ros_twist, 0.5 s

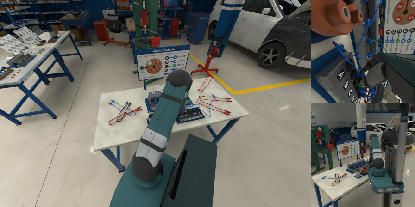R 9 -579 878, -52 -42 -74, 62 -79 2, 4, tips 15 34 124, 15 61 125, 7 45 63. Base. Head -65 46. Camera -26 100 1626, 29 -62 -72, -90 -43 0

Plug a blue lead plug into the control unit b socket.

twist: {linear: {x: 0.002, y: 0.003, z: -0.022}, angular: {x: 0.00, y: 0.00, z: 0.00}}
gripper: {position: 0.000}
thumb: {thumb_x: 0.000, thumb_y: 0.004, thumb_z: -0.003}
index: {index_x: 0.001, index_y: -0.004, index_z: -0.004}
middle: {middle_x: 0.000, middle_y: 0.000, middle_z: 0.000}
cmd_vel: {linear: {x: 0.000, y: 0.000}, angular: {z: 0.000}}
head: {pan: 0.00, tilt: 0.00}
